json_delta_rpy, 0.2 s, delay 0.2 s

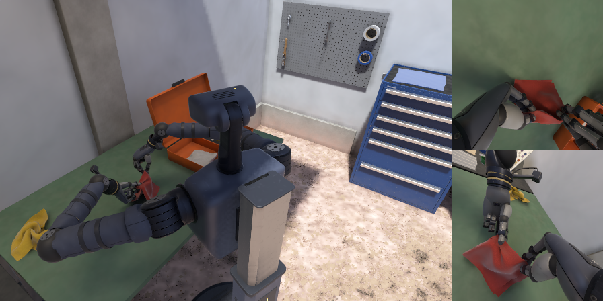R 589 95 910, -7 6 -100, 40 92 3, 1, tips 15 34 125, 24 49 125, 7 51 126, -10 43 56, -22 42 51. L 529 153 888, 14 -96 -24, -19 -27 95, 1, tips 15 -36 126, 24 -52 126, 6 -51 127, -10 -42 57, -21 -41 52. Base. Camera -513 429 1803, 66 -48 -58, -59 -81 1

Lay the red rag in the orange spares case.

{"right": {"position": {"x": -0.7, "y": -0.2, "z": 3.5}}, "left": {"position": {"x": -1.4, "y": -1.8, "z": 5.6}, "rotation": {"roll": 4.8, "pitch": -3.3, "yaw": -1.0}, "grip": 0.00, "ring": {"ring_x": 0.1, "ring_y": -1.2, "ring_z": -1.0}}}
